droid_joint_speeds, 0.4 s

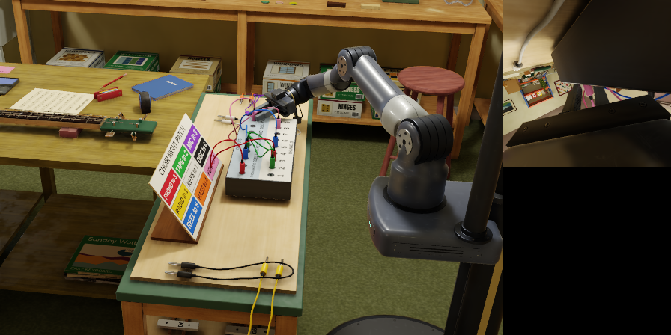R joints 64 84 34 72 94 -121, 514 -442 93, 76 60 -24, -62 78 -1, 24. Torso joints 529. Base. Camera 378 1486 998, 7 -87 -49, -100 -9 2

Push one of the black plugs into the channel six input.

[0.17, -0.09, -0.10, -0.20, 0.14, 0.11, 0.79, 0.000, 0.000, 0.000, 0.000]
